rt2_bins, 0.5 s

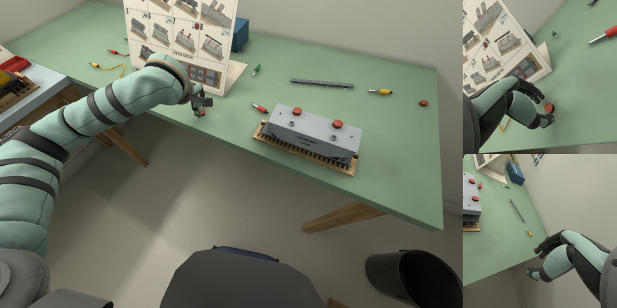R 458 -428 1042, 0 0 -100, 97 25 0, 29, tips 13 19 104, 18 61 105, 3 60 106. L 574 199 822, 1 0 -100, -100 -9 -1, 33, tips 13 -16 104, 17 -62 105, 4 -62 105. Base. Camera 227 15 1201, 47 14 -87, 18 -98 -6

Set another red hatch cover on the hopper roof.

0 128 128 128 128 128 128 161 128 128 128 128 128 128 128 128 128 128 128 120 128 128 128 149 128 128 128 128 128 128 128 128 128 128 128 128
